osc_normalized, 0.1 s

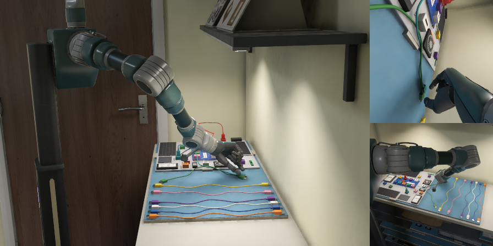R 543 -382 42, 49 -55 -67, 75 67 0, 13, tips 15 27 124, 15 66 125, 6 44 75, -10 40 66, -21 39 59. Camera -209 -1780 593, 35 91 -23, 93 -37 -3

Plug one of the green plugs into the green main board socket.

[0.005, 0.015, 0.012, 0.000, 0.000, 0.000, 0.73, 0.000, 0.000, 0.000, 0.001, 0.010, 0.001, 0.000, 0.000, 0.000, 0.000, 0.000, 0.000, 0.000, 0.000, 0.000]
